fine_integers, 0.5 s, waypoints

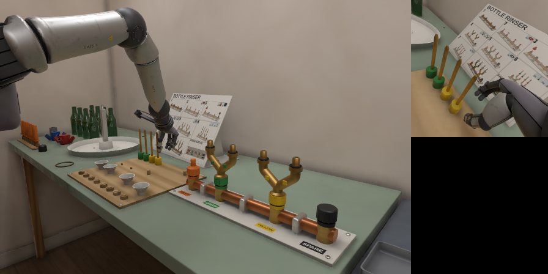R 585 54 68, -8 30 -95, 97 25 0, 38, tips 13 14 104, 20 65 105, 5 64 105, -8 34 55. Base. Camera -16 -775 318, 69 70 -20, 71 -71 -1
58474,5358,6835,-17595,-22779,-2741,3775,1251,1418,10429,1992,6472,10525,529,6434,10484,-832,3369,5545,0,0,0

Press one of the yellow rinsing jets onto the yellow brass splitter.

57796,7664,3676,-17748,-22759,-2820,3709,1269,1425,10446,1988,6474,10537,532,6428,10488,-840,3370,5619,-5,27,0
